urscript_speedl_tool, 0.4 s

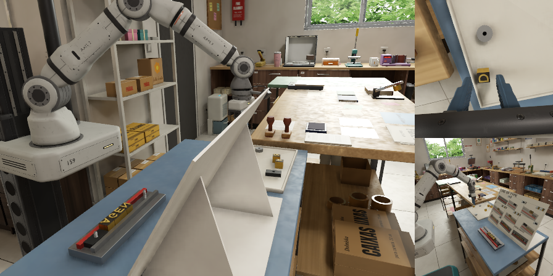R 108 306 966, 0 100 0, -52 0 -85, 37. Base. Camera 364, -1 31 95, 100 3 0

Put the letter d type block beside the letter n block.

speedl(in_tool([0.000, -0.003, 0.008, 0.00, 0.00, 0.00]), a=5)
rq_move(169)
set_base([0.000, 0.000, 0.000])
